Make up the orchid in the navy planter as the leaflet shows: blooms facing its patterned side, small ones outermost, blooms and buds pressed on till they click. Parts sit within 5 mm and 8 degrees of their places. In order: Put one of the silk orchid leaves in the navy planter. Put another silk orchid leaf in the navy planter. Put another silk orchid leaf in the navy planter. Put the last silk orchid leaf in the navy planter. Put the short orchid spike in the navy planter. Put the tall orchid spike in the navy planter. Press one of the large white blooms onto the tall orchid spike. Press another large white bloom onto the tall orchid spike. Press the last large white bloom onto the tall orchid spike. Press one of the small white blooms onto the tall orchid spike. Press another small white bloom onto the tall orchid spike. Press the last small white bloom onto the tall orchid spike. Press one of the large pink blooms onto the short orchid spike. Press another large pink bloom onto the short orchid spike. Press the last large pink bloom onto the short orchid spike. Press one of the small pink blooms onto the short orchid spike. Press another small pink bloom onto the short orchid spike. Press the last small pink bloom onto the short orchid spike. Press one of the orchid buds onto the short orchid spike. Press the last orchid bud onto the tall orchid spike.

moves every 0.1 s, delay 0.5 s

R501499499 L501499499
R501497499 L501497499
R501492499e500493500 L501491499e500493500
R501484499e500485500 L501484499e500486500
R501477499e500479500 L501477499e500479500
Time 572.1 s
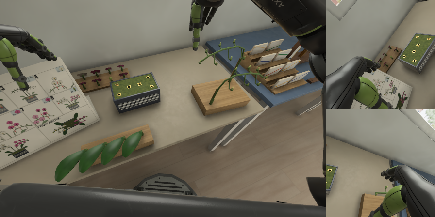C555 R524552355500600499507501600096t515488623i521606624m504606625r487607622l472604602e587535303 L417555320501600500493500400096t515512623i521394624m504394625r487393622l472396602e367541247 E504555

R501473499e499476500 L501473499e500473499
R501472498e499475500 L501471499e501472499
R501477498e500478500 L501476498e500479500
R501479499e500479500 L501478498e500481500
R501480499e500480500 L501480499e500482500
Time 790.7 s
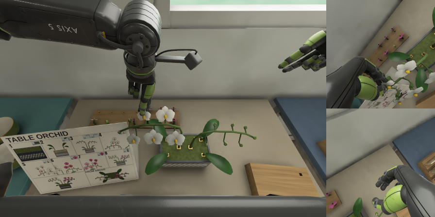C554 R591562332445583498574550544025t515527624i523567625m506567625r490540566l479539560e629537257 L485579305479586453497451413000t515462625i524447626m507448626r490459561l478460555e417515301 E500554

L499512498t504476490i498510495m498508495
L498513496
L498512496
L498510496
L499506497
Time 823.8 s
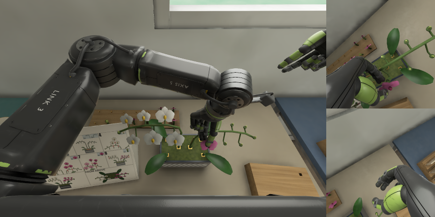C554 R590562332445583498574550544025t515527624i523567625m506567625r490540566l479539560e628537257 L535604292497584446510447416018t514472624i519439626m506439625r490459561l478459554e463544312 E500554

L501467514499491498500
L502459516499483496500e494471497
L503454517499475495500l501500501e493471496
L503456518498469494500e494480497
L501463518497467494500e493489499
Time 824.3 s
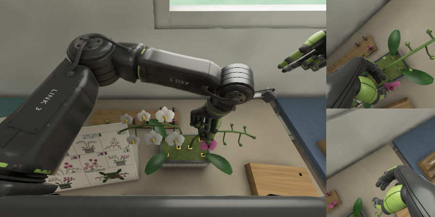C554 R590562332445583498574550544025t515527624i523567625m506567625r490540566l479539560e628537257 L535601294497584446510447416016t515469624i524438626m506438625r490459564l478460558e462543312 E500554

L499470517497467495500
L498477516497467495500
L497485516497467496500
L495490515496466496500
L493497515496466497500
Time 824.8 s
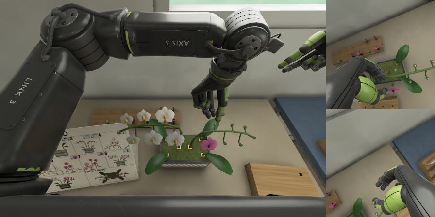C554 R590562332445583498574550544025t515527624i523567625m506567625r490540566l479539560e628537257 L538580303523582448535443426016t515469624i524438626m506438625r490459566l479461560e458531311 E500554

L491503514496467497500
L489509513495467498500
L487513512495467498500
L486520511495467498500
L485525510494467499500
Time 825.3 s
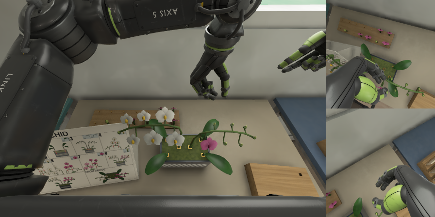C554 R590562332445583498574550544025t515527624i523567625m506567625r490540566l479539560e628537257 L538569313557576469566435462016t515469624i524438626m506438625r490459566l479461560e453527310 E500554

L483531509494466499500
L482536508494466499500
L481542507494468500500
L481546506494469500500
L481549504494470500500
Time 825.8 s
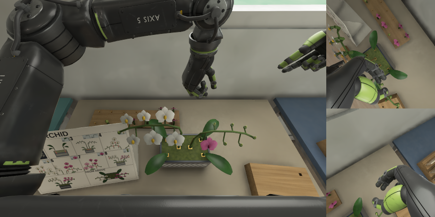C554 R590562332445583498574550544025t515527624i523567625m506567625r490540566l479539560e628537257 L534573321569572498572431507016t515469624i524438626m506438625r490459566l479461560e446530312 E500554

L482550502494472501500e491521501
L484550502495475501500
L485550502496478501500
L486551502496480500500
L488551503496481500500
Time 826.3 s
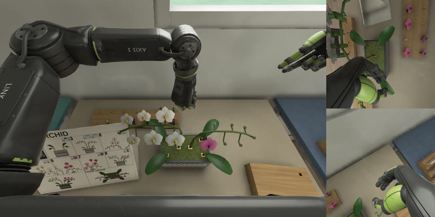C554 R590562332445583498574550544025t515527624i523567625m506567625r490540566l479539560e629537257 L524596328559574534549435558016t515469624i524438626m506438625r490459566l479461560e438540313 E500554

L490550505496483501500
L493548505497486501500
L497537506499491500500
L500523506500496500500
L500510504
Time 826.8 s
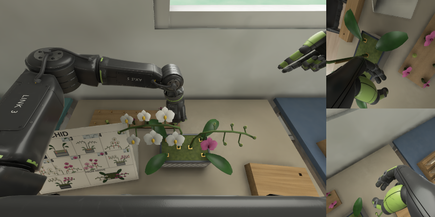C554 R590562332445583498574550544025t515527624i523567625m506567625r490540566l479539560e629537257 L515624331538578549518441579016t515469624i524438626m506438625r490459566l479461560e434553313 E500554

L499502500500500500500
hold
L499498499
hold
hold
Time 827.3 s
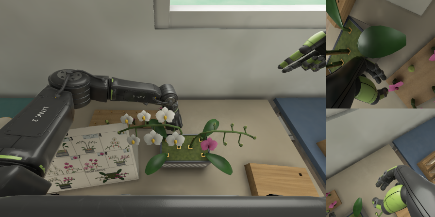C554 R590562332445583498574550544025t515527624i523567625m506567625r490540566l479539560e629537256 L513646334526581553501445584016t515469624i524438626m506438625r490459566l479461560e436566312 E500554

hold
L500498499
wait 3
L500503503499500500500
L501508507
L502511508499501499500
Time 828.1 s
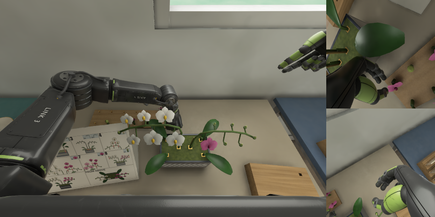C554 R590562332445583498574550544025t515527624i523567625m506567625r490540566l479539560e629537257 L513647335526581553501445584016t515469624i524438626m506438625r490459566l479461560e437567312 E500554

L503512508
L503510507
L502508504
L500504502
L500501500
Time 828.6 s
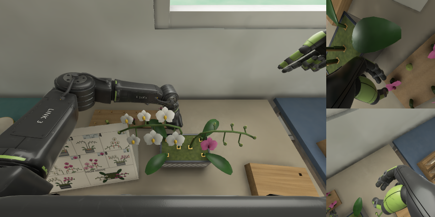C554 R590562332445583498574550544025t515527624i523567625m506567625r490540566l479539560e629537257 L513649337526582552501446584016t515469624i524438626m506438625r490459566l479461560e438568312 E500554

hold
Lt500495500i500506500m500505500
hold
Lt500495500i500506500m500505500
Lt500495500i500506500m500505500
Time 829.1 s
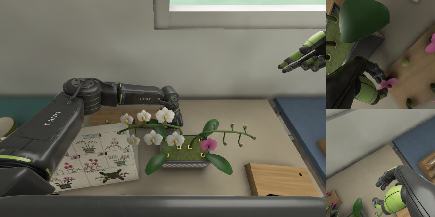C554 R590562332445583498574550544025t515527624i523567625m506567625r490540566l479539560e629537257 L515654340527582551501447585016t515469624i524438626m506438625r490459566l479461560e441572311 E500554

Lt500496500i500506500m500505500
Lt500496500m500505500
Lt500495500i499501499m500501500
Lt501495498i499504498m500502498r500500499l500500499
L499498500r500500497l500500498
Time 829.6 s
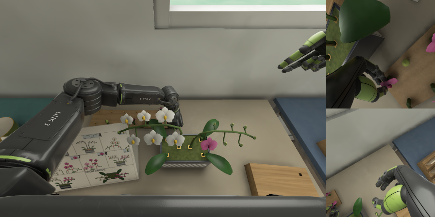C554 R590562332445583498574550544025t515527624i523567625m506567625r490540566l479539560e629537257 L515654340527581551501447585006t515464624i524444626m506443625r490459566l479461560e441572311 E500554

L499494499i499505498l500500497
L499488499r500500497
L499486499i499504499m500502500r500500497l500499498
L499487499
L499492499
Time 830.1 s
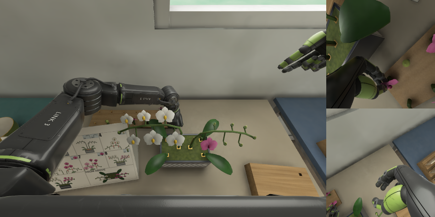C554 R590562332445583498574550544025t515527624i523567625m506567625r490540566l479539560e629537257 L515654340527581551501447584000t515461625i524447626m506446625r490459566l479461559e441572311 E500554

hold
hold
L499491500
L499480499
L499466499
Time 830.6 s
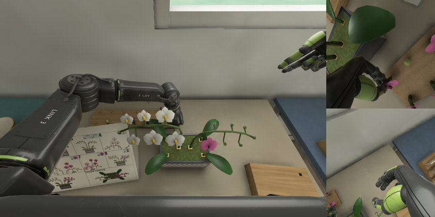C554 R590562332445583498574550544025t515527624i523567625m506567625r490540566l479539560e629537257 L515649340527581551501447585000t515462624i524448626m506446626r490459561l478460556e440569311 E500554

L499455499
L499449499
L499451499e497471503
L499462499
L499474500
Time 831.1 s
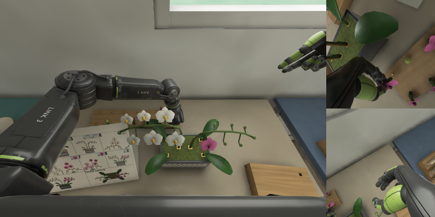C554 R590562332445583498574550544025t515527624i523567625m506567625r490540566l479539560e629537256 L515643340527581551501447584000t515462624i524448626m506446626r490460561l478460556e439567312 E500554

L499488499
Li500502500m500502499r500499499l500500499
L499499499
hold
B500499500
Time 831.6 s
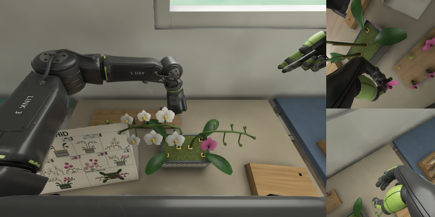C554 R590562332445583498574550544025t515527624i523567625m506567625r490540566l479539560e629537257 L515620340527581551501447585000t515462624i524448626m506446626r490460561l478460556e436553314 E500554

B500494500
B500485500
L501499499500500501500 B500475500
B500465500
B500457500
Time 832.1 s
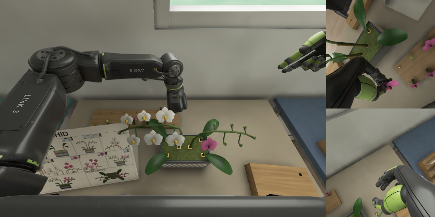C554 R590562332445583498574550544025t515527624i523567625m506567625r490540566l479539560e629537256 L515619340527582551501447585000t515462624i525448626m507446625r490459560l478460555e436552314 E500554

B500451500
L501499499 B500448499
B500446499
B500447500
B500451500
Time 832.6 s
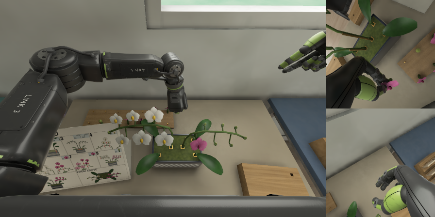C554 R591562332445584498575550544025t515527624i523567625m506567625r490540566l479539560e628537256 L515619340527582551502447585000t515462624i525448626m507446625r490459560l478460555e435551314 E500554

B500456500
B500463500
B500471500
B500482500
B500492500
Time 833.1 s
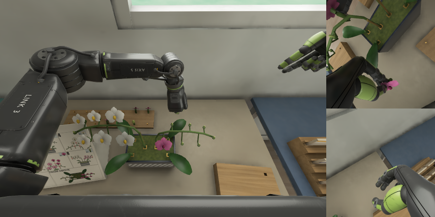C554 R590562332445583498574550544025t515527624i523567625m506567625r490540566l479539560e625537256 L515619340527582551502447585000t515462624i525448626m507446625r490459560l478460555e433551314 E500554

hold
hold
hold
hold
hold
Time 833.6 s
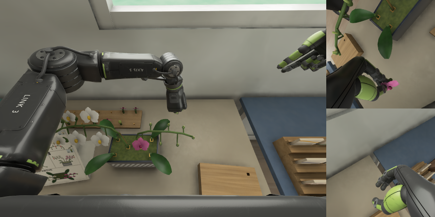C554 R589562332445583498574551544025t515527624i523567625m506567625r490540566l479539560e626537257 L513619340527582551502447585000t515462624i525448626m507446625r490459560l478460555e433551314 E500554

hold
hold
hold
hold
L498490496
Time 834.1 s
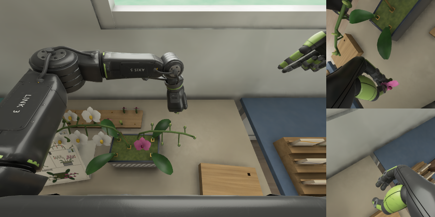C554 R591562332445583498575550544025t515527624i523567625m506567625r490540566l479539560e629537256 L515619340527582551502447585000t515462624i525448626m507446625r490459560l478460555e436551314 E500554

L498480494500502500500
L495472492500513500500
L493470490500525499500
L492471490499531499500
L493475490499534500500
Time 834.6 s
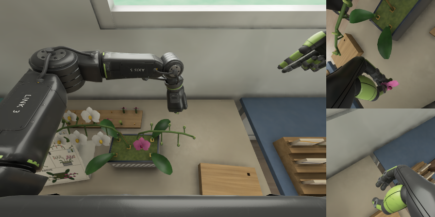C554 R590562332445583498574550544025t515527624i523567625m506567625r490540566l479539560e629537256 L515618340527582551502447585000t515462624i525448626m507446625r490459560l478460555e436551314 E500554

R499499499 L493478491499535500500
L494479491499535500500
L494480490499534500500
L494479488499535500500
L494480487499535500500
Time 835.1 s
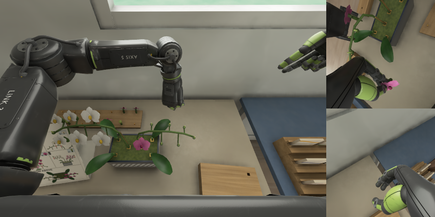C554 R590562332445583498574550544025t515527624i523567625m506567625r490540566l479539560e629537257 L513604335544582537532447579000t515462624i525448626m507446625r490459560l478460555e432546313 E500554

L494482487499535500500
L494483486499534500500
L494483485499534500500e504484498
L494485483500535500500t502495499e505477497
L494487482500535500500e506475496
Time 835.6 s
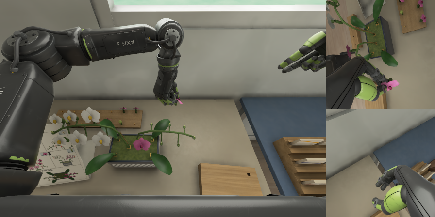C554 R590562332445583498574550544025t515527624i523567625m506567625r490540566l479539560e629537256 L510593328557582502573448544000t515462624i525448626m507446625r490459560l478460555e432542313 E500554

L494489481499535501500e507479496
L494490480499535501500e506479495
L494493479499535500500e506484496
L494495478499534500500e504489497
L494498478500534501500e505486496
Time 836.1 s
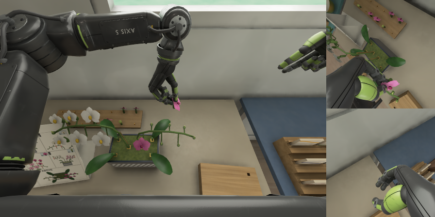C554 R590562332445583498574550544025t515527624i523567625m506567625r490540566l479539560e629537256 L507585319546582466585449492000t515462624i525448626m507446625r490459560l478460555e434535312 E500554

L494500477500535501500e506487496
L494504477500535501500e505494498
L494508476500534501500
L494514475500532500500
L493521474500528500500
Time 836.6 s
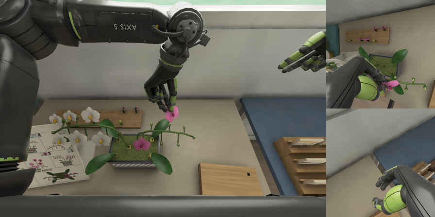C554 R590562332445583498574550544025t515527624i523567625m506567625r490540566l479539560e629537257 L503582308515582444564449443000t515462624i525448626m507446625r490459560l478460555e436525310 E500554

L494523480500517500500
L496520488500506500500
L497511495
hold
L499499499
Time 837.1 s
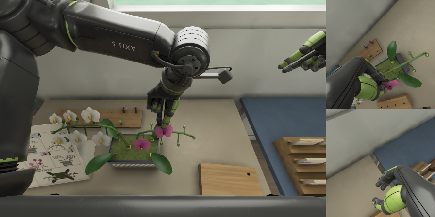C554 R590562332445583498574550544025t515527624i523567625m506567625r490540566l479539560e629537257 L499587296479582447520450416000t515462624i525448626m507446625r490459560l478460555e438522309 E500554

hold
hold
L500500500500500498500
L501501501501500497500
L501502501502500496500
L500502500502500496500
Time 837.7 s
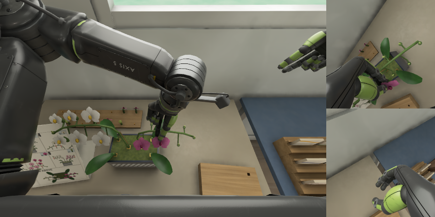C554 R590562332445583498574550544025t515527624i523567625m506567625r490540566l479539560e629537257 L497594291473582449511450414000t515462625i525448626m507446625r490459560l478460555e439527311 E500554

L499503499
L498503499
L497504499
L497505499
L498506499
L499506499
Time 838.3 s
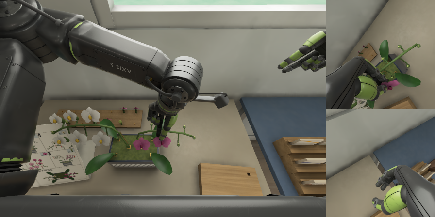C554 R590562332445583498574550544025t515527624i523567625m506567625r490540566l479539560e629537257 L498595292477584451509451413000t515462625i525448626m507446625r490459560l478460555e437527311 E500554

L499504499
hold
hold
hold
hold
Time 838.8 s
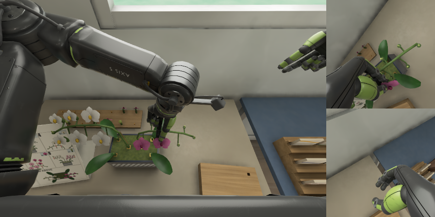C554 R590562332445583498574550544025t515527624i523567625m506567625r490540566l479539560e629537257 L498598292478584451509451413000t515462625i525448626m507446625r490459560l478460555e437529311 E500554

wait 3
L499502499t501489496i498505498m499505497
L499504499t502481492i497509496m499508495
L498505499t503475489i496511495m499511494r500499498l501499498
L498507499m499510495r500499497
L498509499m499509496
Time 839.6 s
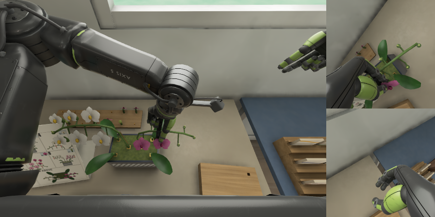C554 R590562332445583498574550544025t515527624i523567625m506567625r490540566l479539560e629537257 L498599292478584451509451413000t515462625i525448626m507446625r490459560l478460555e437530311 E500554

L497510499i498509496r499499498l500500498
L497511499i498511496m500508496r499499498
L496512500
hold
L497510500
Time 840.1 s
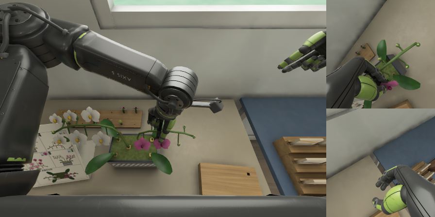C554 R590562332445583498574550544025t515527624i523567625m506567625r490540566l479539560e628537257 L498601293478584451508451413000t514462624i522450625m506449624r490458558l479459553e437531312 E500554

L497506499
L497502499
L496498500
L496494500
L495492500500500499500t504474490i497510495m499507495l500499499
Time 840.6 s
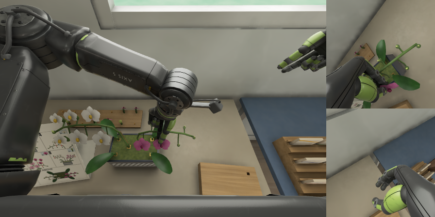C554 R590562332445583498574550544025t515527624i523567625m506567625r490540566l479539560e629537258 L498601293478584450508451413000t512466625i522455624m506453623r490457556l478459551e437532313 E500554

L495492500500500498500
L497494499500500498500t504477491i497513494m498511494
hold
hold
hold
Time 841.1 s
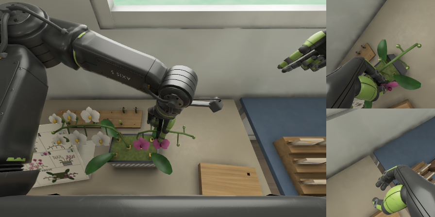C554 R590562332445583498574550544025t515527624i523567625m506567625r490540566l479539560e628537257 L497600293478584450509451413000t513462624i523451625m507449624r490457556l478459551e436531311 E500554

hold
L498502499
L498504499
L499505499t504478491i497513493m501511493
L499504499t503483494i498510495m501509494
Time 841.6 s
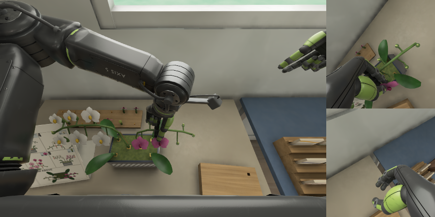C554 R591562332445583498574550544025t515527624i523567625m506567625r490540566l479539560e629537257 L497598293480584450508451413000t513462624i523451625m504449624r490457556l478458551e434530311 E500554

L499503499t501494498i499503499m501503499
Lt501500500i500498501m501498501
Lt500502500i500496501m500496501
Lt500503500i501493501m499494501
Lt501506499i500487500m500490501r500502503l501502503
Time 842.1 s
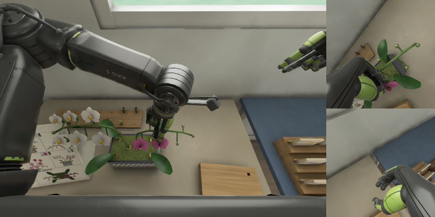C554 R590562332445583498574550544025t515527624i523567625m506567625r490540566l479539560e629537257 L497600293480584450508450414000t512463624i522451625m503450624r490457556l478458551e434531311 E500554

Li500490500m501492501r501503504l500501503
Lt502502500r500502507l501502506
Lt501499500i501498500m502498500r500501505l500501503
Ll501502503
L499498500m501499500r500500502l501501503
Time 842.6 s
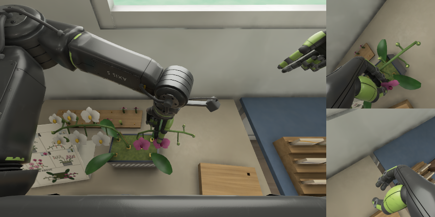C554 R590562332445583498574550544025t515527624i523567625m506567625r490540566l479539560e629537257 L497600293480584450508450414006t513467625i523446626m503445625r490457556l478458551e434531311 E500554

L500492503m501498500r500500502
L501485508m501499500r500500502
L501477514500499500500r500500502l500500501e498486496
L497472519500497500500
L485472526500488501500
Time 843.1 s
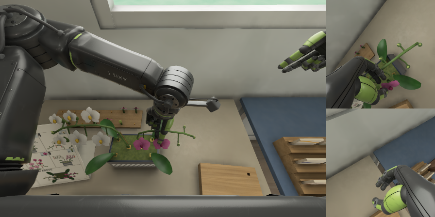C554 R590562332445583498574550544025t515527624i523567625m506567625r490540566l479539560e629537257 L497600293480584450508451413016t515469624i524438626m506439625r490460563l478461557e434531312 E500554

L472478531499478502500
L463488530498471502500
L460497526498467502500
L460504522498466502500
L459508519498466503500
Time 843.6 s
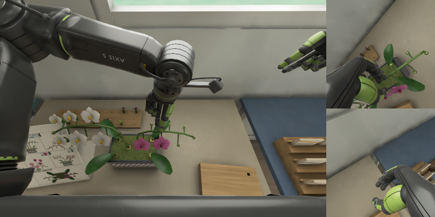C554 R590562332445583498574550544025t515527624i523567625m506567625r490540566l479539560e628537257 L496590300482584449511451414016t515469624i524438626m507437625r490460566l479461559e432526310 E500554

L459512517497466502500e471508489
L460514516497466501500
L460516514497467501500
L460519512497467501500
L460520511497466500500
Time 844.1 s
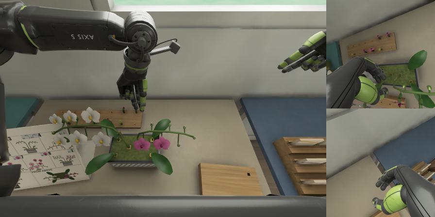C554 R591562332445583498574550544025t515527624i523567625m506567625r490540566l479539560e629537257 L478587315510582443557449436016t515469624i524438626m507437625r490460566l479461559e416526305 E500554

L461521509497466500500
L463523508497466500500
L464524508497467499500e478513482
L464525507498467498500e479513481
L465526506498466498500e480513480
